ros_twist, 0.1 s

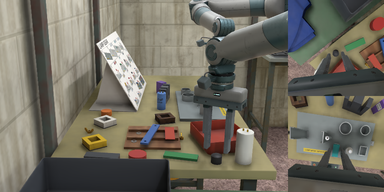R 412 -131 57, 9 0 -100, -1 -100 0, 40. L 481 369 50, 0 0 -100, 86 -50 0, 45. Base. Camera 645 1239 454, 4 -96 -29, -100 -4 0

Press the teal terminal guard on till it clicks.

right_twist: {linear: {x: -0.003, y: 0.010, z: -0.043}, angular: {x: 0.02, y: -0.15, z: -0.08}}
right_gripper: {position: 0.040}
left_twist: {linear: {x: 0.000, y: 0.000, z: 0.000}, angular: {x: 0.00, y: 0.00, z: 0.00}}
left_gripper: {position: 0.045}
cmd_vel: {linear: {x: 0.000, y: 0.000}, angular: {z: 0.00}}
